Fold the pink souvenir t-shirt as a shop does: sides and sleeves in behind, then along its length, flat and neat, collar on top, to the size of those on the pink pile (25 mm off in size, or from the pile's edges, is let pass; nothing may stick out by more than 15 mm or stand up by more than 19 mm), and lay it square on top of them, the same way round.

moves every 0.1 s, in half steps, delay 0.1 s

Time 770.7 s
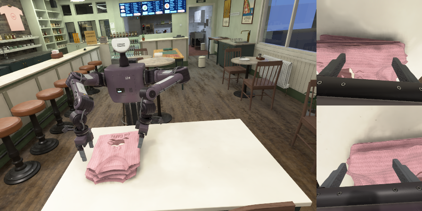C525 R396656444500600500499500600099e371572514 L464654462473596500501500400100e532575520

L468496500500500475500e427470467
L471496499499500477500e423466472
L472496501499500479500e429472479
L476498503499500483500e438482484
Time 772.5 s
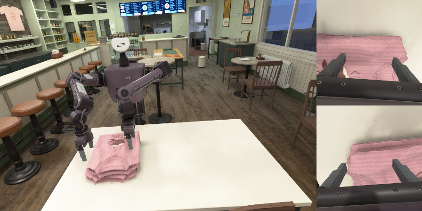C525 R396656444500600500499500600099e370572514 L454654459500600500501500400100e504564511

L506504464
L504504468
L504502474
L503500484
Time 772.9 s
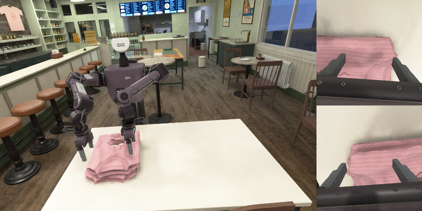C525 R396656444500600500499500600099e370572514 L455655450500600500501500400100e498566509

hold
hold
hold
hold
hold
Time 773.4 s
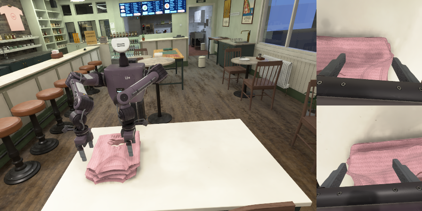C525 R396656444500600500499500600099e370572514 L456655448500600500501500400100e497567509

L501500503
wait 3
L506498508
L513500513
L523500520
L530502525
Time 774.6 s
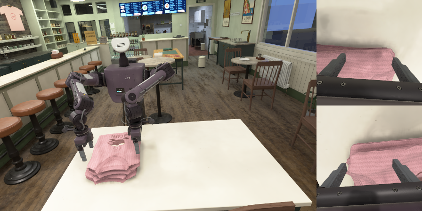C525 R396656444500600500499500600099e370572514 L464657454500600500501500400100e509566512

L520518523
L514524521e510506501
L511534518
L508542515
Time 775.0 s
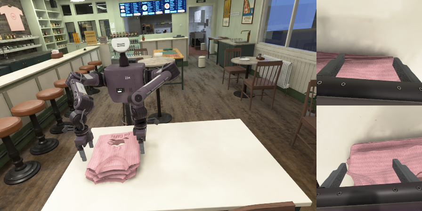C525 R396656444500600500499500600099e370572514 L469661459499600500501500400104e516567514

L506546513
L501544509
L494538504
L491530503
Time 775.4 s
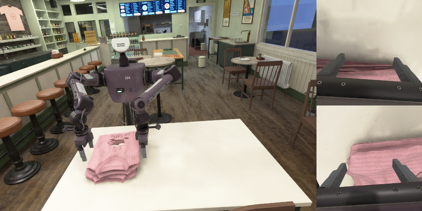C525 R396656444500600500499500600099e370572514 L471671461499600500501500400104e517572513

L489520503
L493512502
L497504503
L499500504
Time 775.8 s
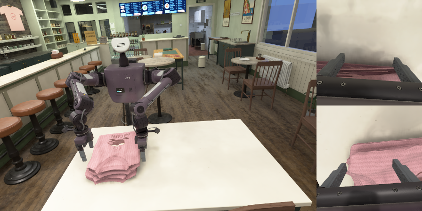C525 R396656444500600500499500600099e370572514 L469677461499600500501500400104e516575511

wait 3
L499498502
L497498501
hold
hold
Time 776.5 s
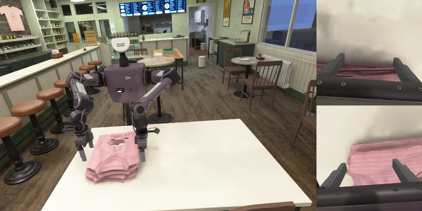C525 R396656444500600500499500600099e370572514 L469677461499600500501500400104e516575511

hold
L497496501
L494496500501500498500
L490496499
L489498496
L491498495
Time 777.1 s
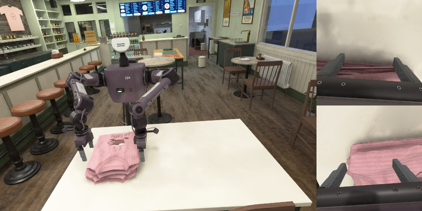C525 R396656444500600500499500600099e370572514 L468676461500600500501500400104e514575511

L491498495
L489498494
L489498494
L491498495
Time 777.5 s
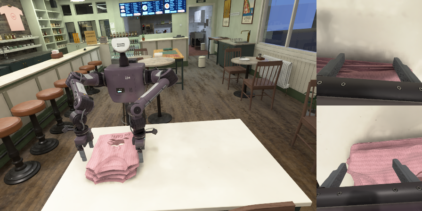C525 R396656444500600500499500600099e370572514 L466676459500600500501500400104e511575510

L491498495
L491498495
L492500497
hold
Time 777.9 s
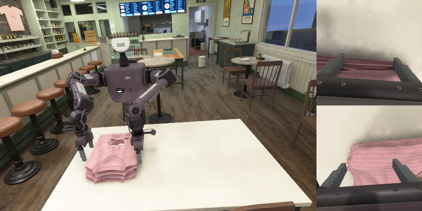C525 R396656444500600500499500600099e370572514 L464676457500600500501500400104e509576509

L499498502
hold
hold
L497498501
L497500497
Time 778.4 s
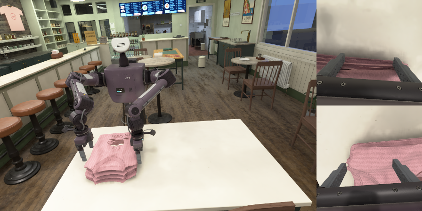C525 R396656444500600500499500600099e370572514 L464676457500600500501500400104e509576509

L495500496
L493498496
L494498498
hold
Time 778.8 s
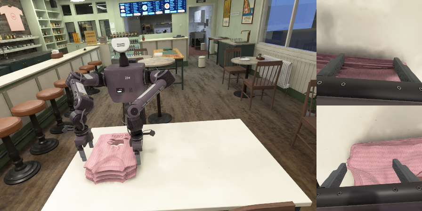C525 R396656444500600500499500600099e370572514 L463676455500600500501500400104e507576508

hold
hold
L503498503
L509496503499500502500
L516490503
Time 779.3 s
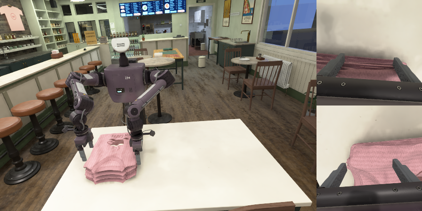C525 R396656444500600500499500600099e370572514 L463677455500600500501500400104e507576508

L517484506
L512474508e503482505
L505462510
L501452511
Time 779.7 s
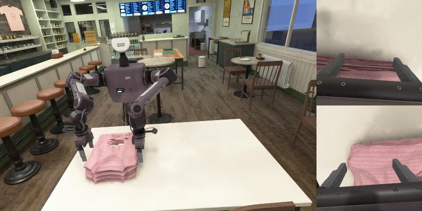C525 R396656444500600500499500600099e370572514 L466672456499600500501500400104e511574510

L498450512
L498456512
L498464514
L491468516
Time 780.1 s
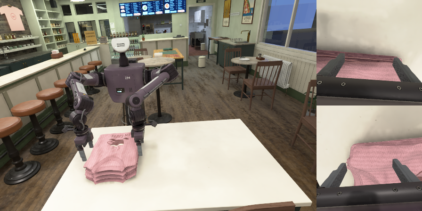C525 R396656444500600500499500600099e370572514 L466663458499600500501500400104e513568512

L483470520
L474472523
L466474527
L462476527
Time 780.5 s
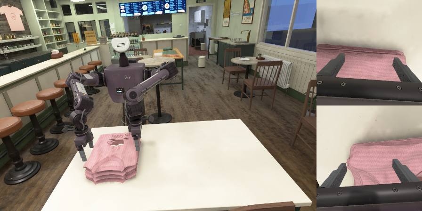C525 R396656444500600500499500600099e370572514 L462656462499600500501500400104e513565513

L460480527
L463484524
L468490521e478492497
L475494517
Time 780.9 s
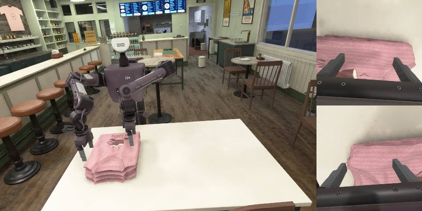C525 R396656444500600500499500600099e370572514 L453653467500600500501500400104e510563513

L485496512
L492496506
L499498504
hold
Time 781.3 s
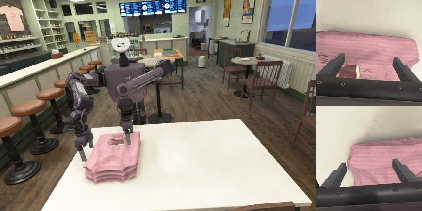C525 R396656444500600500499500600099e371572514 L450652469500600500501500400104e508562513

hold
R501498511 L497498508500500500497
R502498520500500500495 L498498514500500500494
R503498530 L496498520
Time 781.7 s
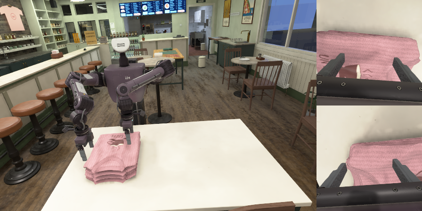C525 R396656445500600500499500600099e370572515 L450652470499600500501500400104e508562513

R505498542500500500489 L495498528500500500491
R506496552e462482513 L493500535
R507496561500500500493 L492500544500500500491e503492505
R510496573 L492500550e504488508
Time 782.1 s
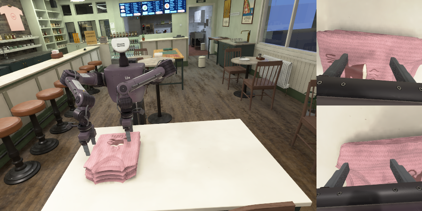C525 R397655454500600500499500600082e361568517 L449652476499600500501500400084e510562514

R512496580500500500492 L491500554500500500490
R512496580e460488518 L488502555
R512496580500500500493e470480520 L490504556500500500491
R512498580e475480519 L492504556
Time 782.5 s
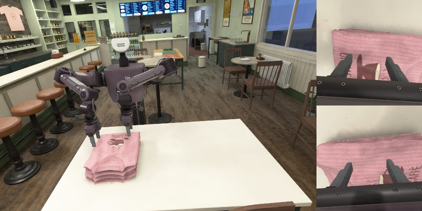C525 R400655470500600499499501600067e350565522 L447653487500600500501500400065e512560515

R510498579503500499492e473490517 L493504554500500500490
R508498577e474498515 L493504554
R508500577502500501493e477500513 L491504554500500500490
R509498575e479500512 L493504553
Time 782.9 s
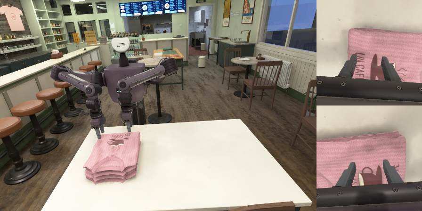C525 R402655487500600500499500600052e343562526 L445654499500600499501499400046e514560516

R511498575500500500492e482500511 L493506553503500499488
R508498577e484500511 L493508553
R507500574500500500482e487500508 L493512553500500500488
R507508574e491504503 L493518553
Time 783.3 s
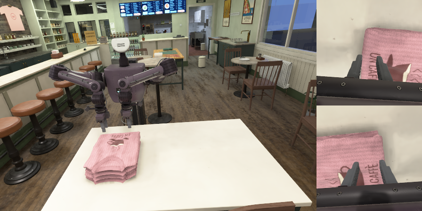C525 R403655504500600499500501600037e339561529 L443656510500600500501500400023e513561515

R508516572502500501483e492508499 L496520551500500500492
R508524566e497512495 L495522547
R506528557500500500496e503514492 L495520540
R505526548e501510492 L498518533
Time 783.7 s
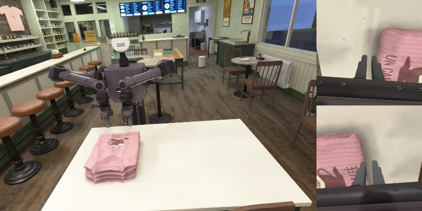C525 R405659518500600500500500600007e337563530 L442660521500600500501500400009e510563514

R505520537 L499514527
R504514527 L500510519
R503508518 L500506513500500500503
R501504511 L500502506500500500503
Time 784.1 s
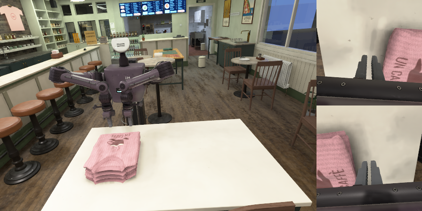C525 R406663525500600500500500600007e338565528 L442663526500600500501500400009e508564512

L501500504500500500503
L501498503500500500503
L499498502500500500496
hold
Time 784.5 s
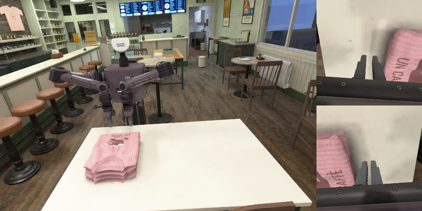C525 R406663526500600500500500600007e338565528 L442663526500600500501500400010e507565512

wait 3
R502498501
L504500501
R504498501
hold
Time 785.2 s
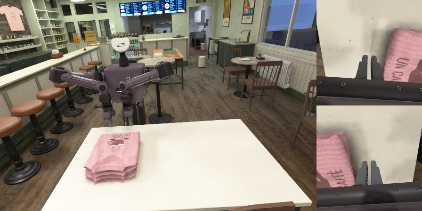C525 R406663526500600500500500600007e339565528 L442663526500600500501500400007e508565512

hold
hold
R500506500 L499506502
R500514500 L500514500
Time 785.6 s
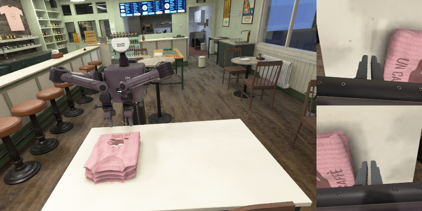C525 R406663526500600500500500600007e339565528 L442664526500600500501500400007e508565512

R499524497 L499522497
R500530494 L499528496
R501530492501498498500 L501532492
R499530489 L499530489499500502500
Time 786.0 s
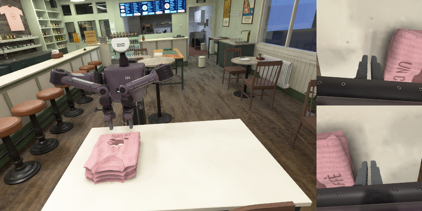C525 R406669524500600500499500600007e340568526 L442669525500600500501500400007e506568510

R498528487500500500500 L500528487
R501526485 L501524485
R502518488 L500518487
R501512492 L501512492
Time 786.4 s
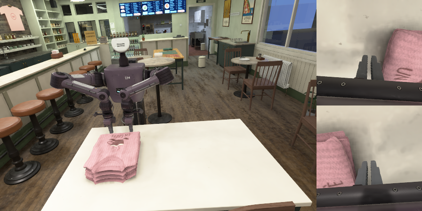C525 R406675521500600500499500600007e340572524 L442675521500600500501500400007e506572509

R499506497
R500500500
hold
hold
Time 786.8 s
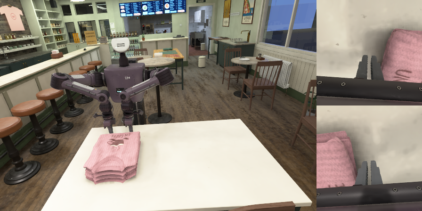C525 R406676520500600500499500600007e341573523 L442676521500600500501500400007e506573509

L500500500
R501498498 L501500496
R502498494 L503500492
R503498492 L503498491
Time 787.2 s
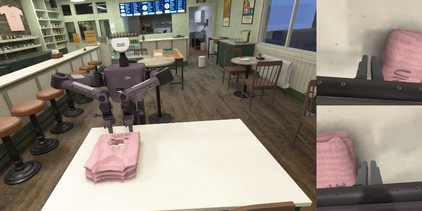C525 R406676519500600500499500600007e341573523 L442676520500600500501500400007e506573509

R501500492 L501498490
R501500492 L501500492
R501498492 L501500492e497494501
R501498492 L500498494
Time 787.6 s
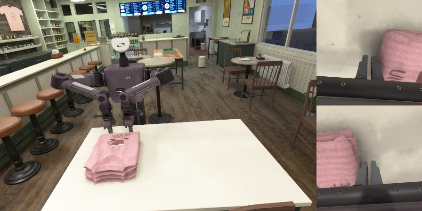C525 R406676517500600500499500600007e341573523 L442677517500600500501500400007e507573509

R501498492 L500498494
R500500494e509496499 L500498494
R501500492 L500500494
R500498494 L500500494
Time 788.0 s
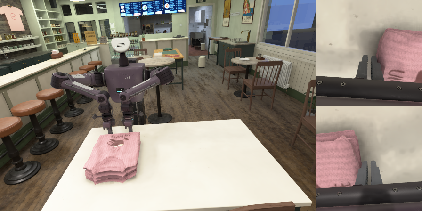C525 R406676516500600500499500600006e341573523 L442676516500600500501500400007e507572509

R501498496 L499500496
R501500498 L501498498
hold
hold
hold
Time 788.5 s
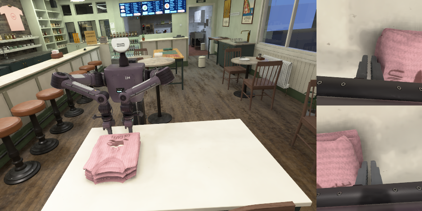C525 R406676514500600500499500600006e341572523 L442676515500600500501500400007e507572509

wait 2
R500498506 L500498506
R500498513 L500498513
R501496521497502501500 L500496519
R501494523497502501508 L501492523501500498508
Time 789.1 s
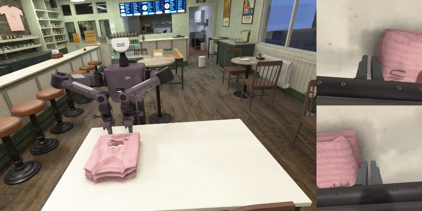C525 R406676516500600500499500600007e341572523 L442676516500600500501500400007e507572509

R501486517 L500484519
R497476509500500500522 L501476511500500500521
R496462505 L503462505
R497448503500500500524 L503448503500500500515
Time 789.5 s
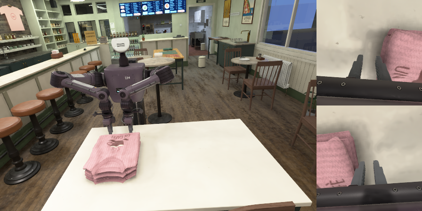C525 R405672519500600499500501600025e340571524 L442672519500600500501500400028e507571510

R498442506 L503442503
R499442504500500500510e491466520 L505444504500500500510e515466520
R500450500 L504450499
R499458497502500501509 L504458495500502500510
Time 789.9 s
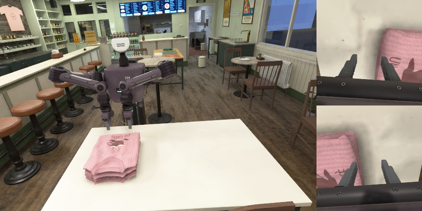C525 R405660519500600499500501600052e338564529 L443660519500600500501500400051e510564513

R499462491 L506464489
R499464483500500500510e502474513 L504464482500500500509e507474517
R499466477e504472514 L503464478e505472516
R499466470500500500509e505478510 L505466472500500500509e504478514
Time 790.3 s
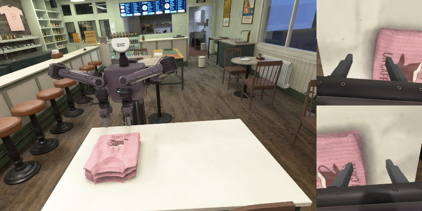C525 R405652516500600500500500600071e337559532 L444652516500600500500500400070e513559517

R497468465e510476509 L505468466e501476515
R497470459499500502509e515470511 L504470457500500500509e496470518
R497470451e517476506 L503472453e493476515
R497472446498500499509e515486501 L504474449498498499509
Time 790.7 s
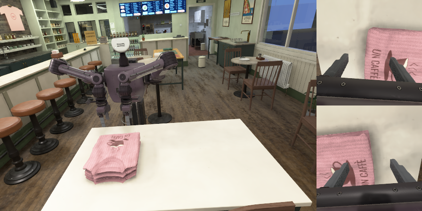C525 R404645507499600500500500600089e339553535 L444645507500600500500500400089e514553521

R495476444 L506476443
R494480441500500500506 L505478441500500500506
R495484444 L504484444
R495486450500500500504 L504488451500500500505
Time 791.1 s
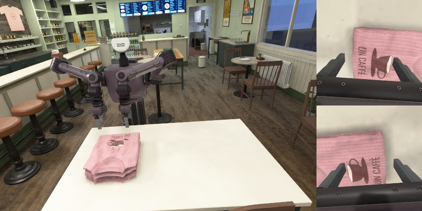C525 R403640494500600500500500600104e342551534 L445640494500600500500500400104e513550522

R497490459 L503490459
R498492468 L502492467498500499500
R499494479 L501496477
R500496487 L501496485
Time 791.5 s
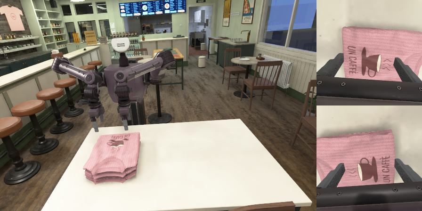C525 R402638485500600500499500600108e346551532 L446639485500600500501500400109e510550521

R500498494
hold
hold
hold
hold
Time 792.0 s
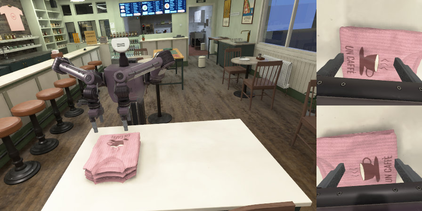C525 R402638484500600500500500600108e347551531 L446638484500600500501500400109e509550520

R501506496 L499506496
R501514490e513502492 L499514489
R501522484 L499522483
R501526477 L501526477e483510488
